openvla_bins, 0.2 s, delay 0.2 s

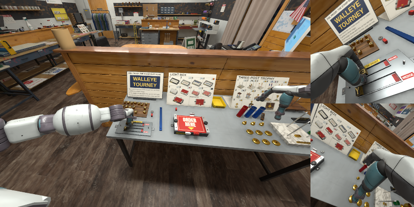R 625 19 570, 0 74 67, 12 -66 74, 119, tips 21 -14 152, 30 130 154, 6 130 155. L -190 144 813, 0 75 66, -3 66 -75, 9, tips 22 -37 153, 24 -76 155, 9 -56 78. Base. Head 7 42. Camera 688, 0 -74 -67

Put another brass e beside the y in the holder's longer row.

128 128 128 128 128 128 255 128 128 128 128 128 128 128 128 128 128 128 128 128 128 128 33 128 132 128 128 124 128 128 128 128 128 128 128 128 128
